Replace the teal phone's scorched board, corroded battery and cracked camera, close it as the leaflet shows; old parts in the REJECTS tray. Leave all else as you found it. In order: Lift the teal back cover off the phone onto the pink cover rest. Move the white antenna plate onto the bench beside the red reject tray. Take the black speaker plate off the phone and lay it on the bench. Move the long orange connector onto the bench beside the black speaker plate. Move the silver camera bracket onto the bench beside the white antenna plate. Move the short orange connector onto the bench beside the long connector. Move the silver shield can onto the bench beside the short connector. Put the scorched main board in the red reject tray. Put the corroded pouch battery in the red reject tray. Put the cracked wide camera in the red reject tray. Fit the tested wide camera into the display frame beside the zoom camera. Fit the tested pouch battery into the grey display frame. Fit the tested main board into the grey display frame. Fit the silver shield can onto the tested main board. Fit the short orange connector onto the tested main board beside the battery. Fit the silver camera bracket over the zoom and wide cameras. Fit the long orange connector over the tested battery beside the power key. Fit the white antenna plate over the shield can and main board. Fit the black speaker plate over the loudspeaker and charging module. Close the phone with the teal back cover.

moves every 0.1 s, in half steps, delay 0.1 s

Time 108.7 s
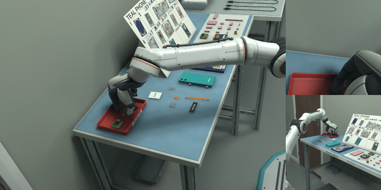C539 R456672447486599490444500583000t524550654i526580657m509562605r486557594l470555585e589628439

R503472501t500500501i500503500m499500500r501500500l501500500
R511452506500504500500
R523444512500508500500t500499501m500500501r500500501l500500501
R544458526500516500500
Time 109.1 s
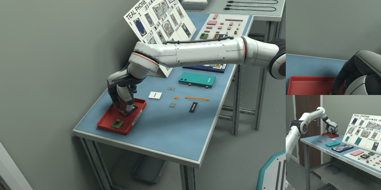C539 R457665448486599490445500584001t524550655i526582656m508562605r487557594l470555585e589628439

R565478539500524500500
R578490546500528500500
R586494551500532500500
R590498554501534497500
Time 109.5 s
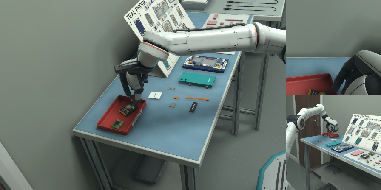C539 R471661457483598493461500592002t524549655i526583657m509562605r486557594l470555585e603614442

R592498553501534497500
R590498554501534497500
R592498555503536497500
R589500557502536495500
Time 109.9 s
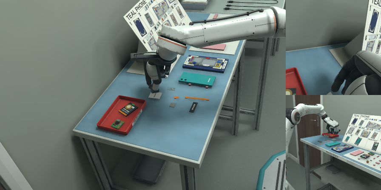C539 R490661468481598497486500599002t524549655i526583657m509562605r486557594l470555585e616605444

R586500560500536496500
R578498566501534497500
R571498576501536497500
R563498583500536496500
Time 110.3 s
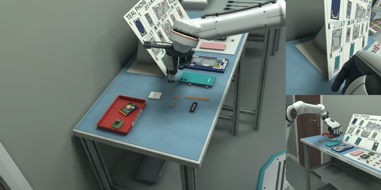C539 R507661482481598502512500599002t524549655i526583657m509562605r486557594l470555585e624601447

R560500585500534496500
R558500586501536497500
R557500584501536497500
R550508574501530497500
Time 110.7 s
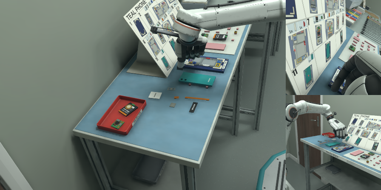C539 R520661501483598506538501593002t524549655i526583657m509562605r486557594l470555585e625601451

R542520560501524497500
R528528538502516499500
R511530515
R503520503
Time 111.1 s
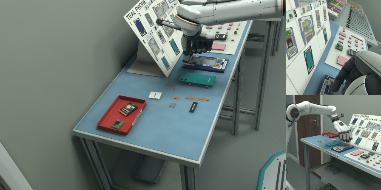C539 R527666512484598508551501586002t524549655i526583657m509562605r486557594l470555585e625601454

hold
hold
R502500499
R504508500
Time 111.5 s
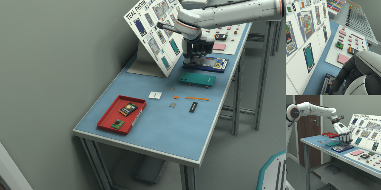C539 R527668512485598509551500586002t524549655i526583657m509562605r486557594l470555585e625601454

R504514500
R503510501
hold
hold
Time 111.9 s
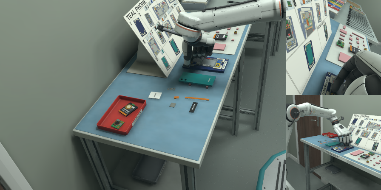C539 R527670512485598509551500586002t524549655i526583657m509562605r486557594l470555585e625601454

hold
Rt500506500i500495500
hold
Ri500495500
Rt500500499i500499499
Rt501502498i501497498m500500499r500500499l500500499
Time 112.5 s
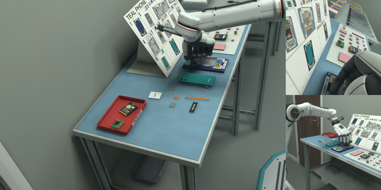C539 R527670512485598509551500586000t524553656i526580658m509562605r486557594l470555585e625601454

Rt501504497i501495497m500499495r500500496l501500496
Rl501501496
Rm500500495r500500496l501501496
Rm500500495r500500496l501501496
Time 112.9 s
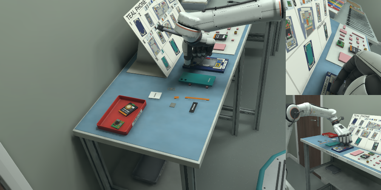C539 R527670512485598509551500586000t524553655i526580657m509561601r486557590l470556581e625601454

Rr500500496
Rm500500496r500501496l500501497
Rm500500496r500501496l500501497
hold
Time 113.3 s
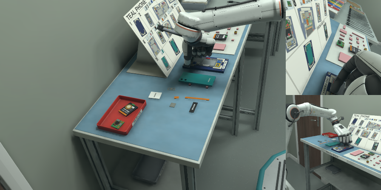C539 R527670512485598509551500586000t524553655i526580657m509561596r486558585l470557577e625601454

Rm500500496r500501496l500501497
R502496499
R502494499m500501497r499501497l500501498
R502492499
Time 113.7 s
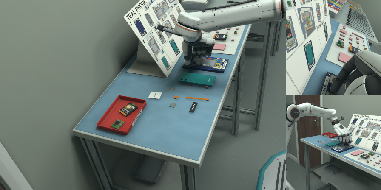C539 R527670512485598509551500586000t524553655i526580657m509561591r486559581l469558574e625601454

R503486501m500502498r499502498l500501499
R503474501
R496464491500496500500
R483460471499486498500
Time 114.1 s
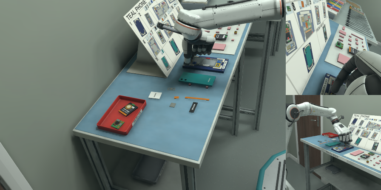C539 R527666512485598509551500586000t524553655i526580657m509563589r485560579l469560572e625601453

R467470451500476500500
R456486434500468500500
R450496426500464500500
R446498423500464500500
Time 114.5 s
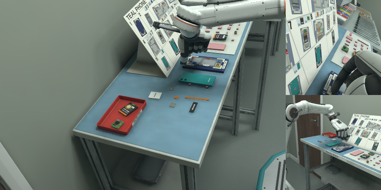C539 R519661500484599506533500594000t524553655i526580657m509563589r485560579l469560572e625601450

R447498425499464503500
R448500422499462503500
R448500422499462503500
R447500425497462503500
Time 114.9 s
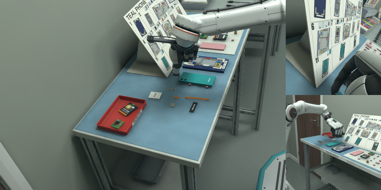C539 R507661483484599502507499600000t524552655i526580657m509563589r485560579l469560572e623601446

R440498430497462503500
R433498438499462503500
R425500446499462503500
R422500452497462503500
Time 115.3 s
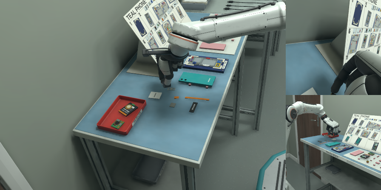C539 R493661467484599497478499598000t524552655i526580657m509563589r485560579l469560572e617604444

R422498454497462503500
R422498454497462503500
R420498453497462503500
R418498453497464503500
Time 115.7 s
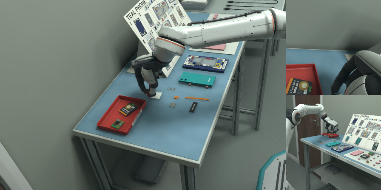C539 R475661456487599492452500588000t524552655i526580657m509563589r485560579l469560572e605612442

R421498454498464505500
R423498455498464505500
R433508462497468503500
R448534473497478503500
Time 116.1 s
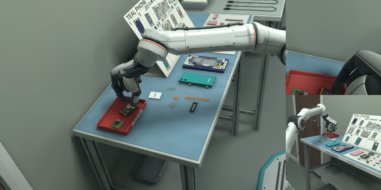C539 R459661446489599488430501571000t524552655i526580657m509563589r485560579l469560572e591626441

R467550484498486505500
R487544495
R498530501
R502516504
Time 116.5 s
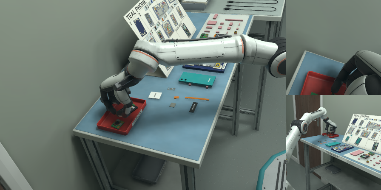C539 R453671442490599487424500565000t524552655i526580657m509563589r485560579l469560572e590627441

R502506504
hold
hold
Rt500503499i500497499
